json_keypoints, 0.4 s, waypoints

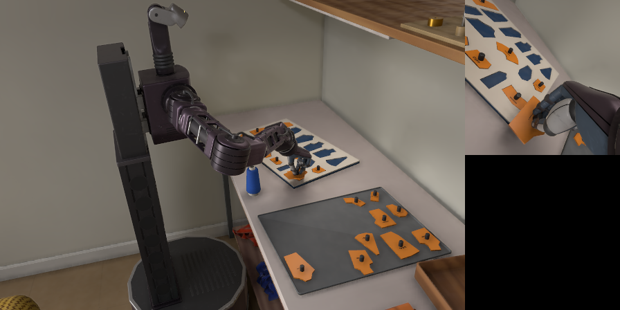R 405 -260 64, 0 0 -100, 95 30 0, 4, tips 13 29 105, 20 45 106, 5 45 105, -8 36 49, -18 34 45. Base. Camera -91 -1298 782, 22 84 -49, 95 -30 -8
{"arm": {"points": [404.2, -259.7, 183.9, 393.2, -263.7, 63.8, 416.0, -256.5, 63.9], "thumb": [12.6, 28.7, 104.8], "index": [20.1, 44.9, 106.1], "middle": [5.1, 45.4, 105.2], "ring": [-8.2, 35.6, 49.1], "little": [-18.1, 34.1, 44.8]}, "base": [0.0, 0.0, 0.000]}

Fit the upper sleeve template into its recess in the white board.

{"arm": {"points": [425.3, -202.3, 184.6, 417.6, -208.3, 64.5, 433.8, -196.5, 64.6], "thumb": [14.6, 37.7, 102.8], "index": [18.1, 35.9, 103.1], "middle": [5.0, 44.3, 104.8], "ring": [-8.3, 35.7, 48.8], "little": [-18.1, 34.1, 43.8]}}
